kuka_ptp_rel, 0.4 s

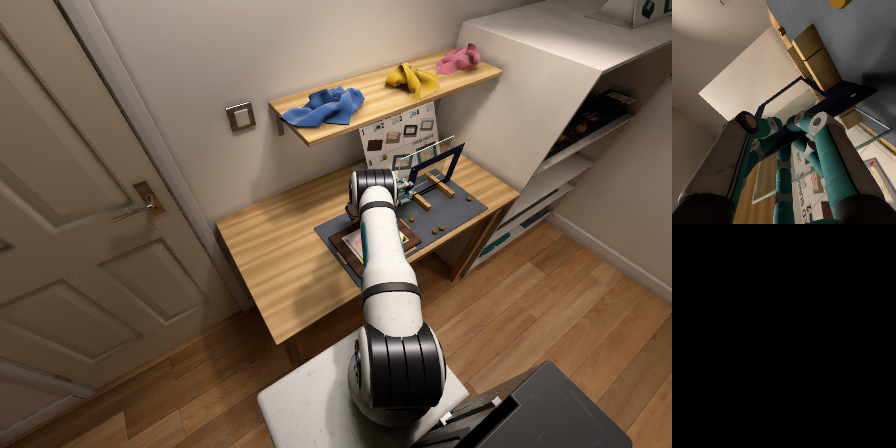R joints 30 81 68 -115 72 63, 577 -552 113, 0 -100 -5, 100 0 1, 19, tips 0 -18 147, 18 -6 147, 10 14 147, -11 14 147, -17 -5 147. Torso joints 769. Base. Head -32 50. Camera 8 144 911, 54 -34 -77, -53 -85 0

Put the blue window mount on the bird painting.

PTP_REL {A1 -0.06, A2 0.13, A3 -0.33, A4 0.47, A5 0.04, A6 -0.46}
GRIP(6.0)
SET_thumb({thumb_x 0.0, thumb_y 5.9, thumb_z 0.0})
SET_index({index_x -4.7, index_y 1.8, index_z -0.9})
SET_middle({middle_x -1.3, middle_y -0.7, middle_z -0.5})
SET_ring({ring_x 3.5, ring_y -5.2, ring_z -0.2})
SET_little({little_x 7.2, little_y 2.2, little_z 0.1})
